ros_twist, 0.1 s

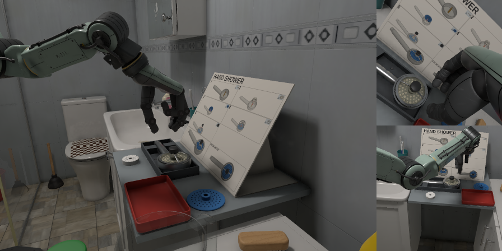R 813 -41 156, 0 0 -100, 81 58 0, 33, tips 20 30 149, 30 82 150, 8 83 150, -13 48 80. Base. Camera 980 -673 342, -15 95 -28, 99 15 -2

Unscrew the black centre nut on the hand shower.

twist: {linear: {x: 0.000, y: 0.034, z: -0.001}, angular: {x: 0.00, y: 0.00, z: 0.06}}
gripper: {position: 0.033}
thumb: {thumb_x: 0.000, thumb_y: 0.000, thumb_z: 0.000}
index: {index_x: 0.000, index_y: 0.000, index_z: 0.000}
middle: {middle_x: 0.000, middle_y: 0.000, middle_z: 0.000}
ring: {ring_x: 0.000, ring_y: 0.000, ring_z: 0.000}
cmd_vel: {linear: {x: 0.000, y: 0.000}, angular: {z: -0.03}}
